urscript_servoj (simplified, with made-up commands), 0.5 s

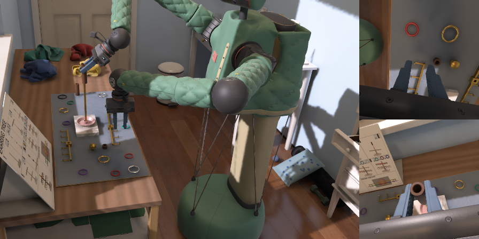R joints 124 21 -120 114 59 -66 -76, 804 40 297, 77 -1 -64, 0 -100 0, 21. L joints 107 55 -114 118 94 -77 -33, 681 261 132, 0 0 -100, 100 -6 0, 28. Torso joints 618. Base. Camera 933 1677 973, -30 -82 -49, -95 30 8
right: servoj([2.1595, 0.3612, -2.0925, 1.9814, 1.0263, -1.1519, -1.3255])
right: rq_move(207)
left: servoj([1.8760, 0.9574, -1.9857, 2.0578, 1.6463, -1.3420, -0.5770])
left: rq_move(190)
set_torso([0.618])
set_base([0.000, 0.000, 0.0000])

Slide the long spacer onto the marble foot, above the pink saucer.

right: servoj([2.0515, 0.3323, -2.1486, 1.9893, 0.8772, -1.1559, -1.2134])
right: rq_move(255)
left: servoj([1.8777, 0.9586, -1.9850, 2.0584, 1.6477, -1.3434, -0.5776])
set_torso([0.616])
set_base([0.000, 0.000, -0.0002])
